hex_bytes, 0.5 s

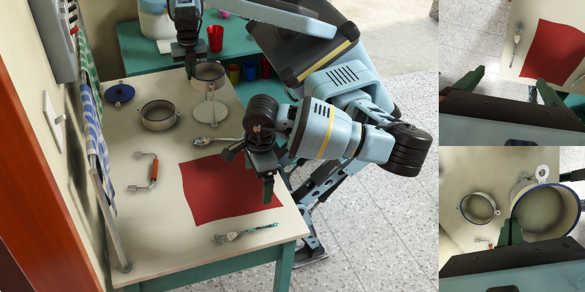R -122 840 1229, 0 100 -1, 97 0 23, 3. L 69 801 712, 0 100 0, -28 0 96, 110. Base. Camera 1145, -2 69 72, 100 3 0

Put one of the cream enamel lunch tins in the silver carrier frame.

7FD7FB89F800800800FEE800800800800800800000800800800
